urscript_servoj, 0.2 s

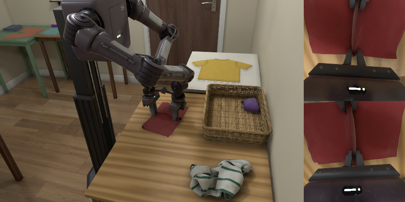R joints 62 4 -106 71 -65 -14 -13, 365 32 15, -13 3 -99, 19 98 0, 11. L joints 45 29 -104 108 -58 -55 147, 240 52 14, 14 -3 -99, -19 -98 0, 14. Torso joints 824. Base. Camera 620 -1000 820, -29 79 -54, 95 30 -8
servoj([1.0764, 0.0719, -1.8431, 1.2305, -1.1401, -0.2380, -0.2301]) # right
rq_move(230) # right
servoj([0.7789, 0.4984, -1.8107, 1.8784, -1.0111, -0.9635, 2.5603]) # left
rq_move(222) # left
set_torso([0.824])
set_base([0.000, 0.000, 0.0000])

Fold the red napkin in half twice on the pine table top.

servoj([1.0700, 0.0769, -1.8471, 1.2286, -1.1320, -0.2406, -0.2326]) # right
rq_move(242) # right
servoj([0.7770, 0.4965, -1.8140, 1.8700, -1.0058, -0.9617, 2.5548]) # left
rq_move(237) # left
set_torso([0.823])
set_base([0.000, 0.000, 0.0003])
